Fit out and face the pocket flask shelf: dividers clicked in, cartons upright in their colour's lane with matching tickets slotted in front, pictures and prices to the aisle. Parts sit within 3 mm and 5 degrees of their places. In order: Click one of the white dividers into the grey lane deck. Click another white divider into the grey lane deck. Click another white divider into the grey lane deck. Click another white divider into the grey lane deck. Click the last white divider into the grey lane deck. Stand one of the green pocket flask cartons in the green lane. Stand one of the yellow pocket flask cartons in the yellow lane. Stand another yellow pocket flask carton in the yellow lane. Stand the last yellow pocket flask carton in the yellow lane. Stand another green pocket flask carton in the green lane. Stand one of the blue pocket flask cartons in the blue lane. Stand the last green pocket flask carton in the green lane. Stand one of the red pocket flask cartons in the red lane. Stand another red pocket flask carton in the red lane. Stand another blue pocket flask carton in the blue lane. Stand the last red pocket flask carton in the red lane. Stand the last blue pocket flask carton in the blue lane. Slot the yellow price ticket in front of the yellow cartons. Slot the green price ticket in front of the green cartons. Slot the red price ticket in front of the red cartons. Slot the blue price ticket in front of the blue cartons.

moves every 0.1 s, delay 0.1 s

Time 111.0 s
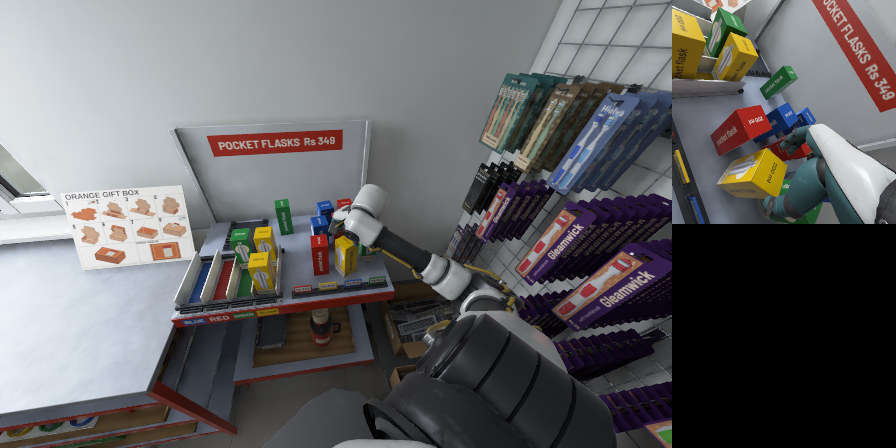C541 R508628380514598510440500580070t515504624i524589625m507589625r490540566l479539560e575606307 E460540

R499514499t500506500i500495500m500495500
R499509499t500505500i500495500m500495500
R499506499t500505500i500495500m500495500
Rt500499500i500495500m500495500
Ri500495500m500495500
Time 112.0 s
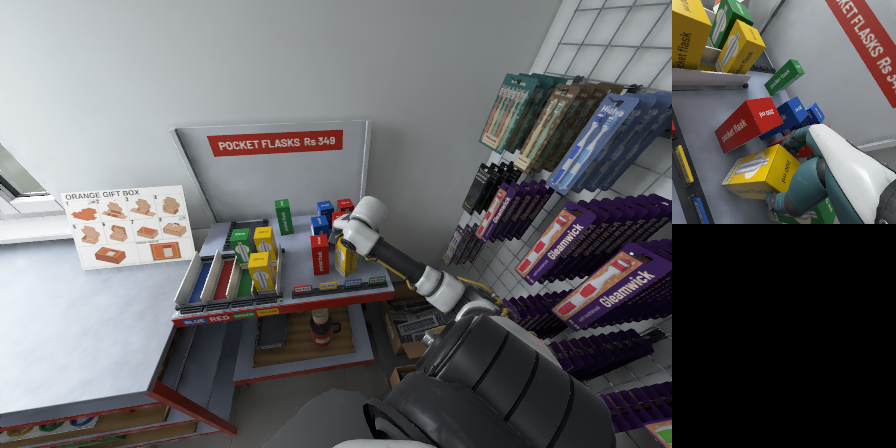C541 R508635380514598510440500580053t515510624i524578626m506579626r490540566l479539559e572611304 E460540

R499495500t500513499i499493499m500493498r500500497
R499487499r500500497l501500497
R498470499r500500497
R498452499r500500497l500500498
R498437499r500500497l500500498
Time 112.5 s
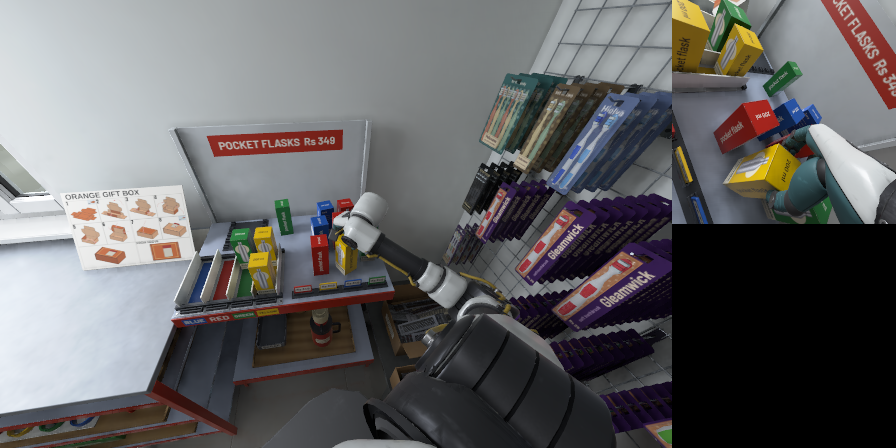C541 R509630380514598510440500580051t515512624i524578625m506578625r491540561l480539555e574608306 E460540

R499429499500499500500
R496428500500496500500r499501498l500501498
R492432502500492500500
R484445505500488500500
R475462508500485500500r500501499l500501499
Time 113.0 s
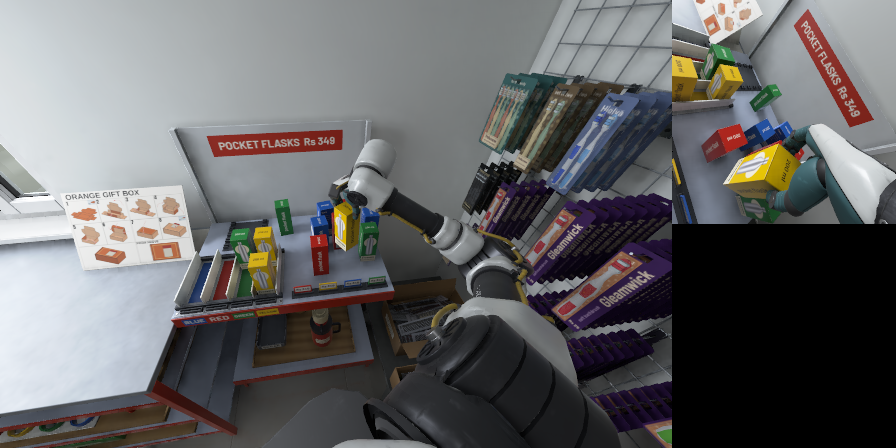C541 R508601380514598511437500578051t515512624i524578625m506578625r490541558l479540552e575590319 E460540

R468476510499483500500
R459485511500479500500
R447493510500474500500i500494500r500501499l500501500
R438501506501471499500
R434503501501470499500
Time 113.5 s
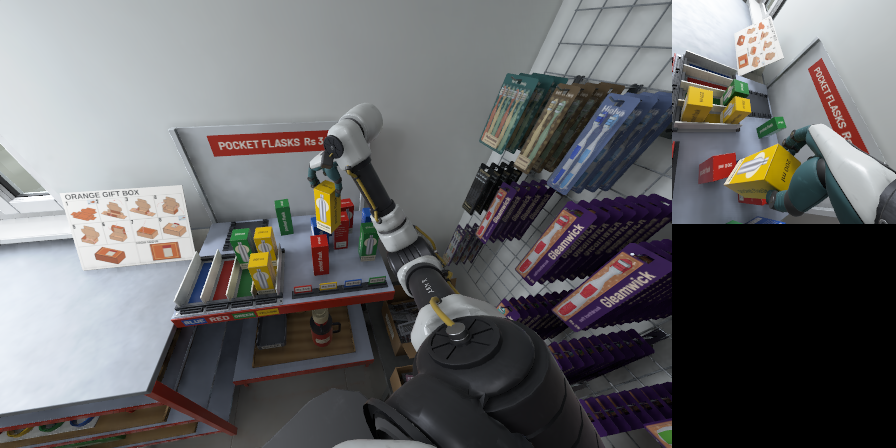C541 R490586386509599514414500551051t515512624i524578625m506578625r490542556l478541551e538599329 E460540

R434504495501470500500
R435504488501472501500
R438504482501475501500
R442504477500477501500
R450503476500483500500
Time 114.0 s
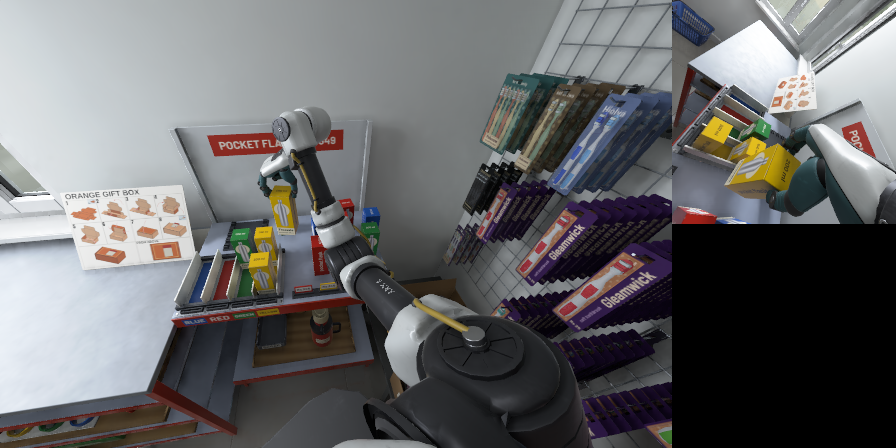C541 R458590383501598517400500504051t515512624i524578626m506578625r490542556l478542551e505596326 E460540

R460503477500489500500
R474504482501494500500
R487505489
R496503495500500501500
R499500498
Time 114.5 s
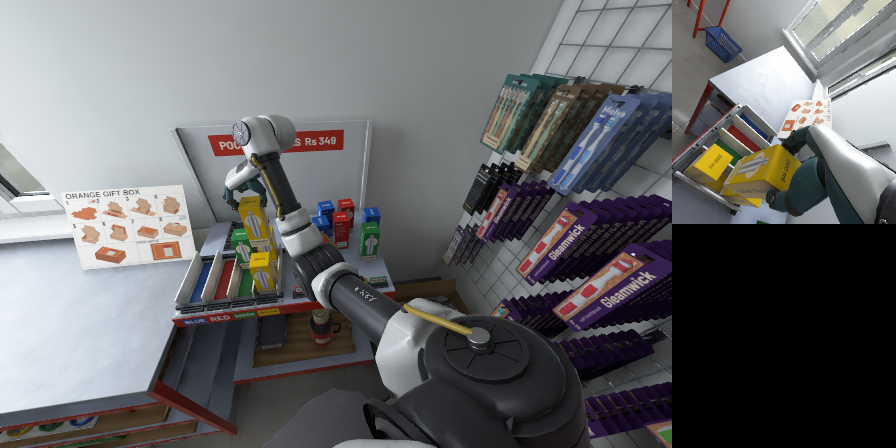C541 R440593374498598517401501485051t515512624i524578626m506578625r490542556l478542551e492596319 E460540

hold
hold
hold
hold
hold
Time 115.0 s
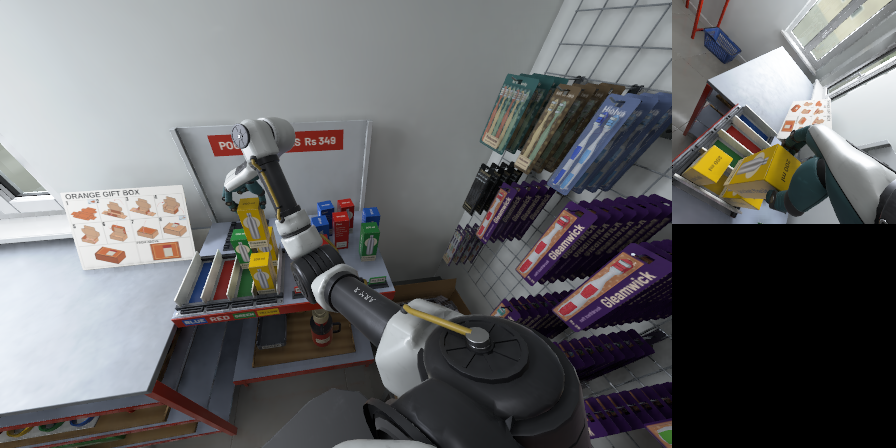C541 R439593374497599517401500486051t515512624i524578626m506578625r490542556l478542551e491596319 E460540

R501498498
R502498498t502513499i499494499r500501500
hold
R500497498
hold
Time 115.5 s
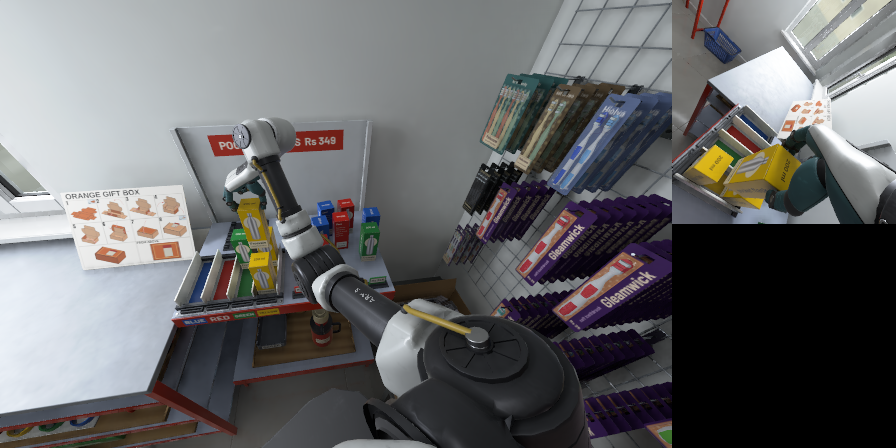C541 R440593374497599517401500486051t516512625i524578626m506578625r490543556l478542551e492596319 E460540

hold
R499503498499500499500
R498508498498500498500
R498514498t500513498m500494499
R499518498
R500526498
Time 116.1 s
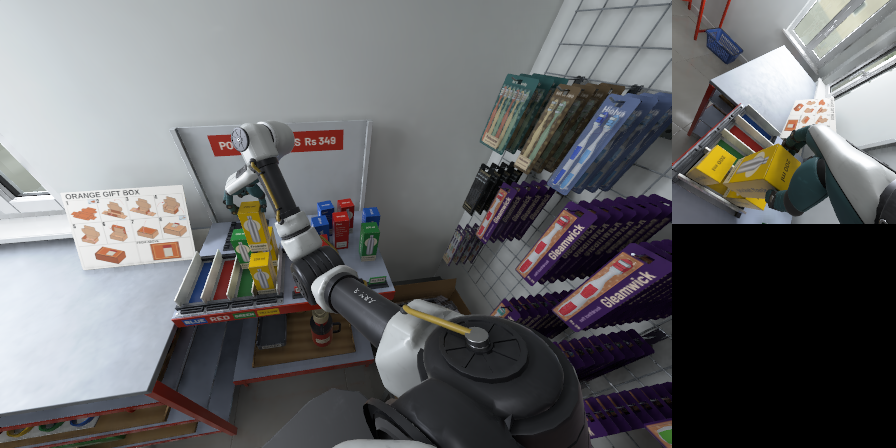C541 R439597374499599515401501486051t516512624i524578625m506578625r490543556l478542551e491597318 E460540

R500531498
R500536498
R500538498
R500536498
R499532498
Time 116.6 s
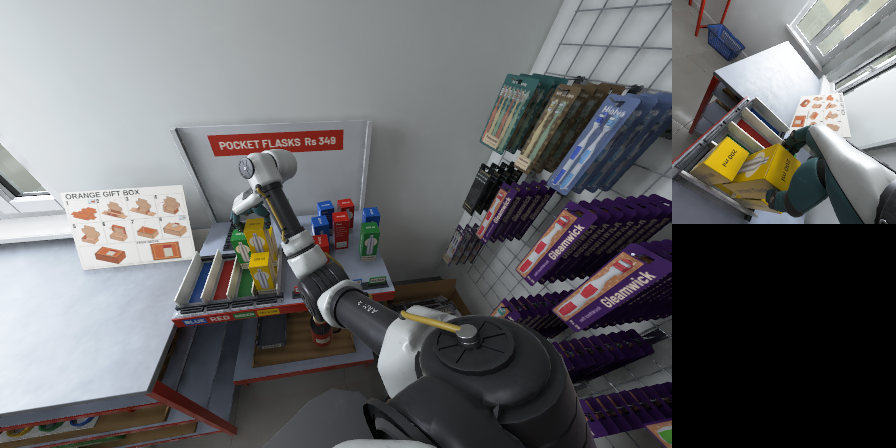C541 R439614374499599515401501486051t516512624i524578625m507578625r490543556l478542551e495606314 E460540

R499527498
R500523499t499512499
R501518499
R501514499
R500510498
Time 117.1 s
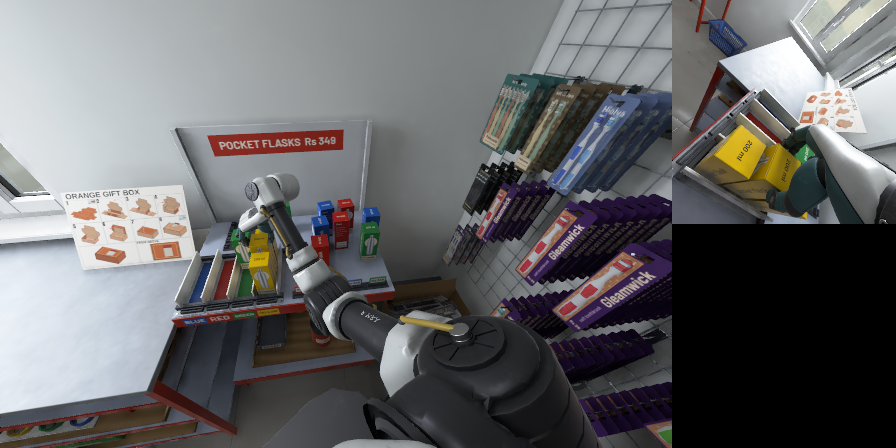C541 R439628374499599515401501486051t515512624i524578625m507578625r490543556l478542551e498612310 E460540

R499506498
R499502498
hold
hold
R500499498
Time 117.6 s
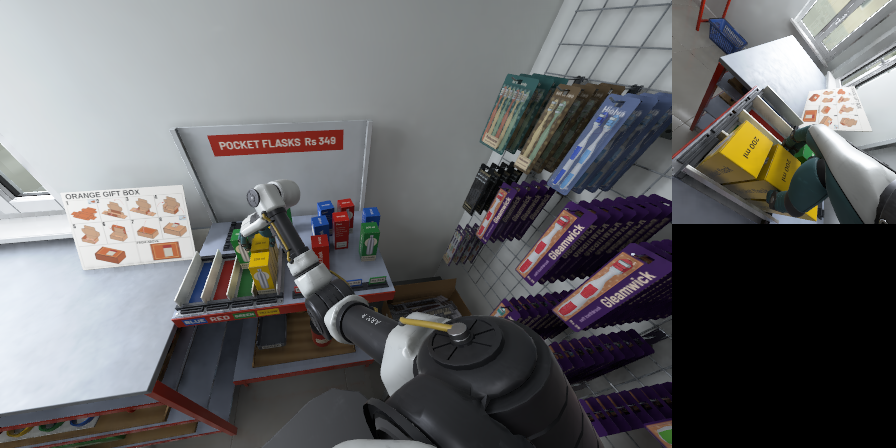C541 R439632374499599515401501486051t514512624i524578625m507578625r490543556l478542551e498613309 E460540

R500501498500501500500
R500502498
R500502498
R500501498t502513499m499494499
R500501498t501509499i500496499m499495499
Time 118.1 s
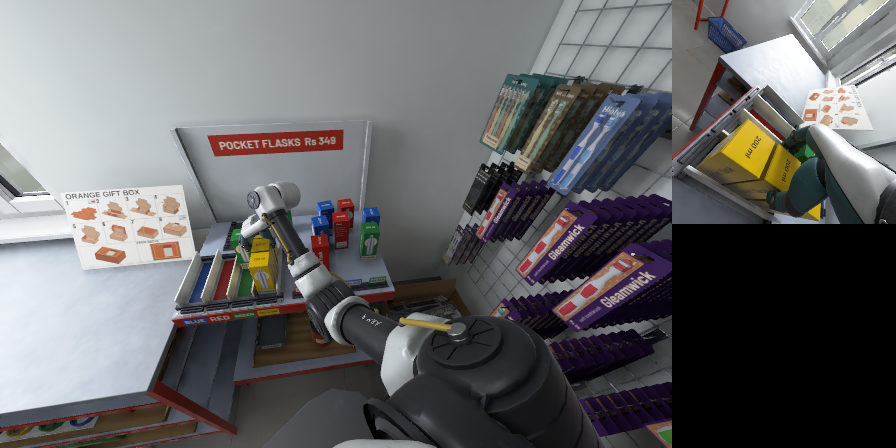C541 R439633374499599515401501487051t514512624i524578625m507578625r490543556l478542551e499614308 E460540

Rt500503500i500499500m500498500
Rt500499500i500501500m501501500
Rt500497500i500503500m501504500
Ri500504500m500504500
hold
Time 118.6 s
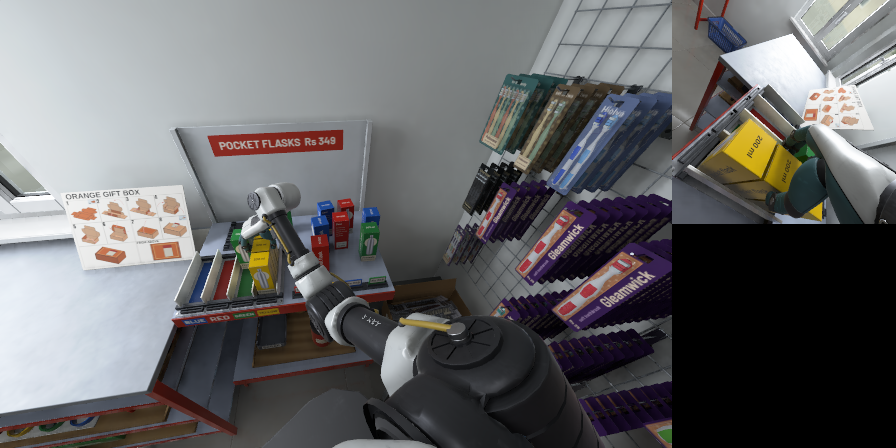C541 R439634374499599515401501487055t515509624i524579625m507580625r490543556l478542551e499614308 E460540

Rt500499500
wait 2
Rt500501500i500501500m500501500r500499501l500500501
Rt500502500r500498503l501498503
Rr500497504l500499502
R500493499
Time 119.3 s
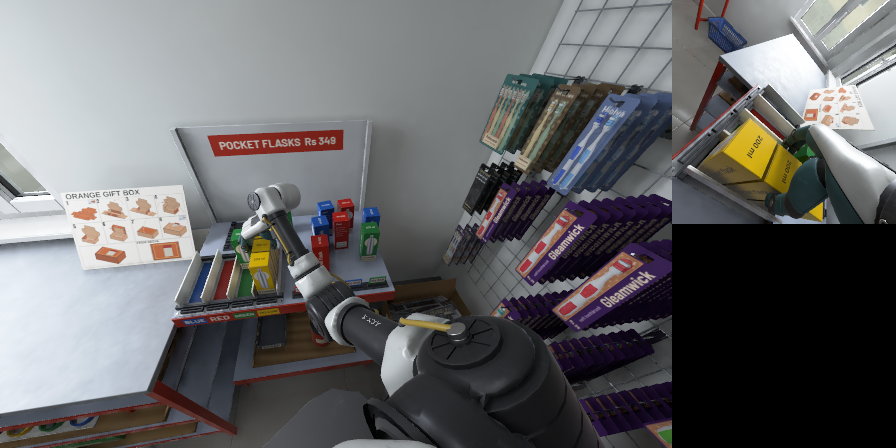C541 R439634374499599515401501487059t515508624i524583625m506583625r490541558l478541553e499614308 E460540

R500485499t500502500r500500502l500500502
R508475501501501500500r500500502
R523467504t500501500
R542466509t500494500i500506500m500506500r500500502l500500502
R559472513t500494500i500506500r500500502
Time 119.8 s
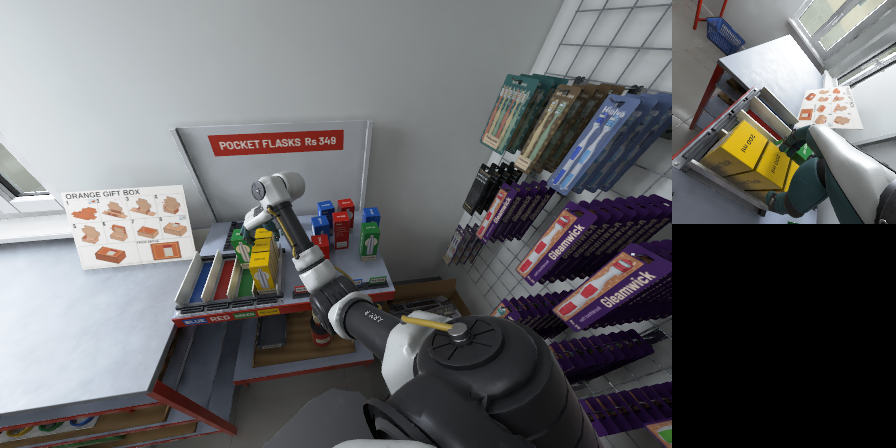C541 R445624375499599516401501488058t515510624i524583625m506583625r490540562l478541555e501612311 E460540

R569483516r500500502
R572492516500501501500r500500502l500500502
R571496516r500500502
R571498516r500500502l501499502
R571499517
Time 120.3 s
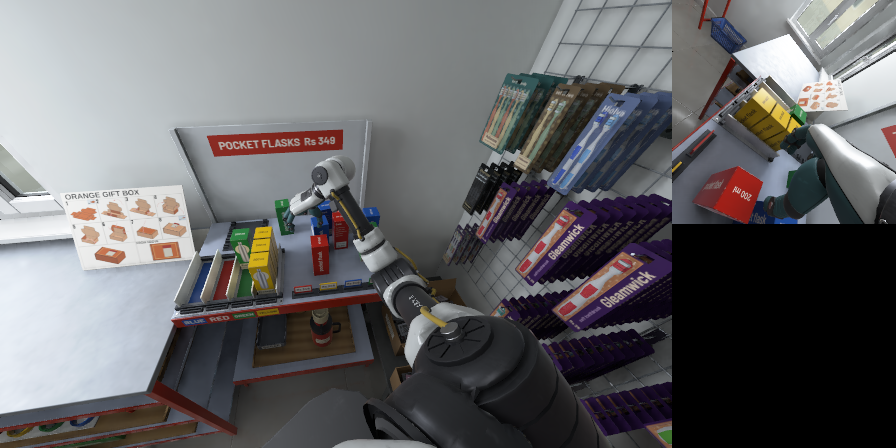C541 R479619384499599516401500489070t515504624i524589625m506589625r490540565l478540558e534610321 E460540

R572501517501500500500l501499501
R571504516
R569508515
R563510514
R553511512
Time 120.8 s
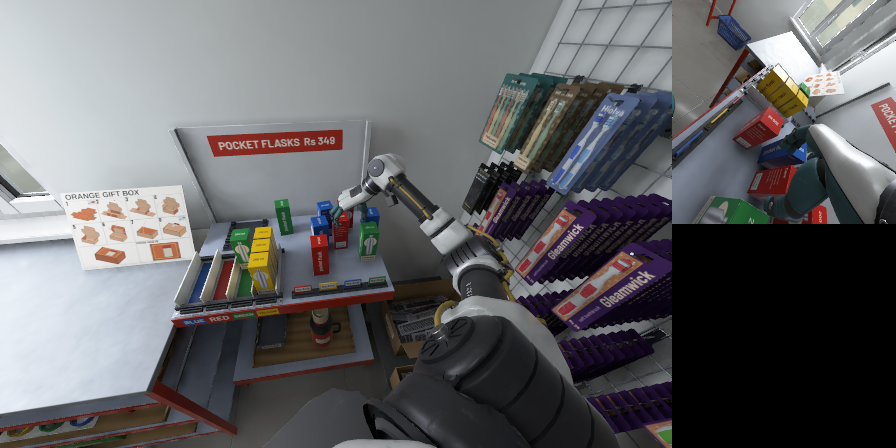C541 R514622393498599517401500489070t515504624i524589625m506589625r490540566l479539560e571592321 E460540

R539509509500501500500
R525506505
R513503502
R505501500
hold
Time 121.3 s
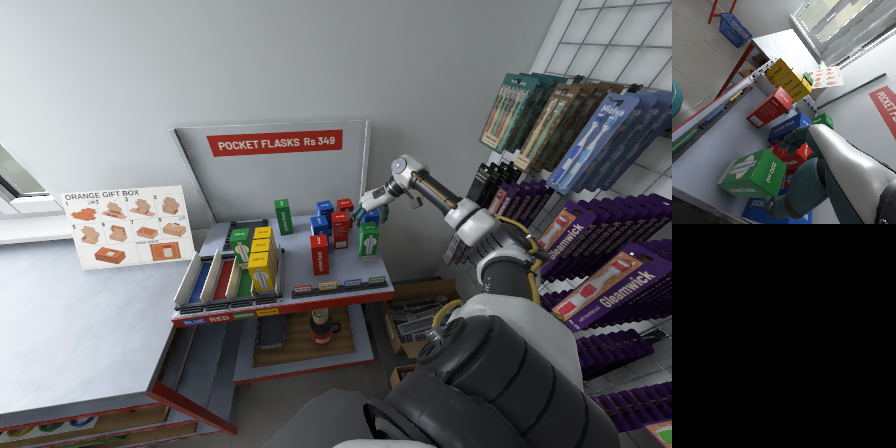C541 R529626396498598517401500489070t515504624i524589625m506589625r490540566l479539560e581582319 E460540

hold
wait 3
R498499499
hold
hold
hold
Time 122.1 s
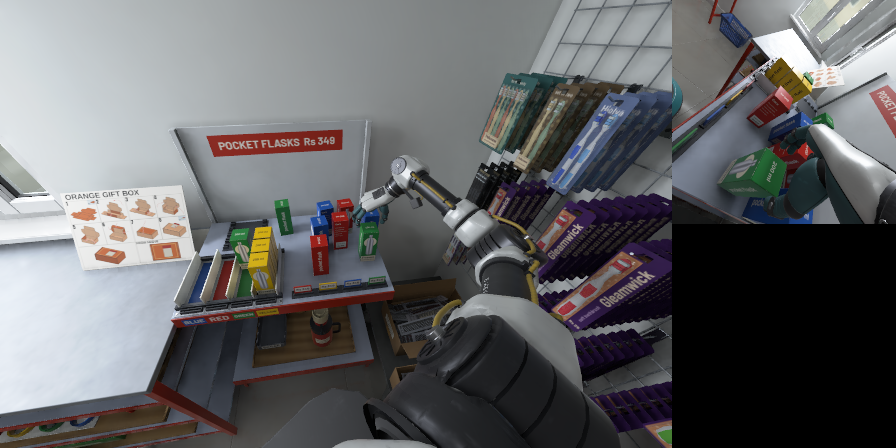C541 R529626397498599517401500489070t515504624i524589625m506589625r490540566l479539560e580583319 E460540

R500505498
R500513497t500506500i500495500m500495500
R499516497501500501500
R499514497t500506500i500495500m500495500
R499509498t500505500i500495500m500495500
